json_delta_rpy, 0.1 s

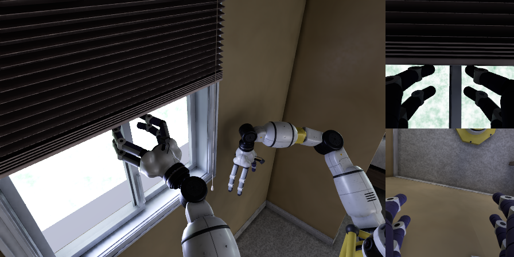R 735 -356 1098, 0 0 -100, 0 100 0, 202, tips 29 -117 235, 29 116 235, -29 116 235, -29 -116 235. L 990 223 1711, 92 -21 33, -22 -98 0, 71, tips 29 48 235, 29 -48 235, -29 -48 234, -29 49 234. Camera 391 727 2170, 46 -71 -54, -85 -53 -2

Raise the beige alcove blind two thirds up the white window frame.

{"left": {"position": {"x": 0.0, "y": -0.3, "z": 6.7}, "grip": 0.37}}
